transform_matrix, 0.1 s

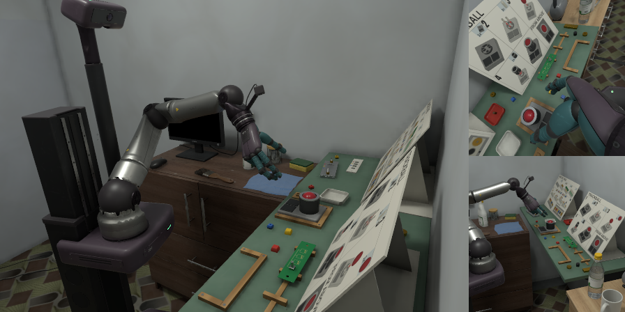R 514 129 177, 70 22 -67, -6 -93 -37, 91, tips 14 -6 124, 23 100 126, 6 100 125, -10 41 66, -22 39 60. Base. Camera 630 -694 501, -27 90 -34, 96 27 -6
matrix: 0.707 -0.059 0.705 0.514 -0.298 -0.929 0.221 0.129 0.641 -0.366 -0.674 0.177; gripper: 0.091; thumb: 0.014 -0.006 0.124; index: 0.023 0.100 0.126; middle: 0.006 0.100 0.125; ring: -0.010 0.041 0.066; little: -0.022 0.039 0.060
base: 0.000 0.000 0.000

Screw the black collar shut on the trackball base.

done
